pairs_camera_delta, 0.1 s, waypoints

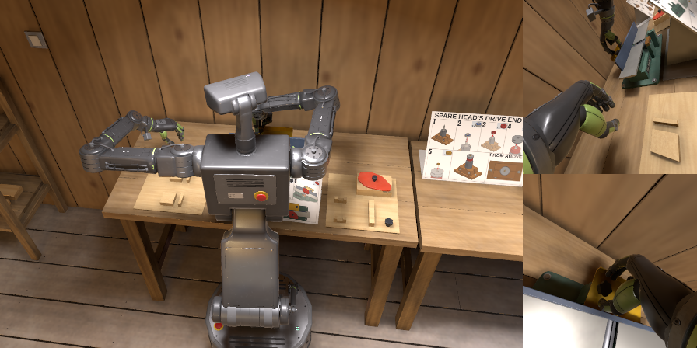R -8 -199 2075, 3 73 68, 27 -66 70, 47, tips 15 16 124, 23 78 126, 6 78 125, -10 40 64, -22 39 59. L -366 -145 2015, 27 58 77, -85 51 -9, 24, tips 15 -27 124, 21 -66 126, 5 -66 125, -13 -67 121, -27 -68 110. Base. Camera 1501, -3 -70 -72

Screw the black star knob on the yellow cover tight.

R: position x=+0 y=+1 z=+0 rotation rx=-0.5 ry=-10.6 rz=-10.8 grip=+1 thumb thumb_x=-1 thumb_y=+0 thumb_z=+0 index index_x=+0 index_y=+0 index_z=+0 middle middle_x=+0 middle_y=+1 middle_z=+0 ring ring_x=+0 ring_y=+0 ring_z=+1 little little_x=+0 little_y=+0 little_z=+0 | L: position x=+0 y=+0 z=+0 rotation rx=+0.0 ry=+0.0 rz=+0.0 grip=+1 thumb thumb_x=+0 thumb_y=+0 thumb_z=+0 index index_x=-1 index_y=+0 index_z=-1 middle middle_x=+0 middle_y=+0 middle_z=+0 ring ring_x=+0 ring_y=+0 ring_z=+0 little little_x=+0 little_y=+0 little_z=+0 | base forward=+0 left=+0 turn_left=+0.0
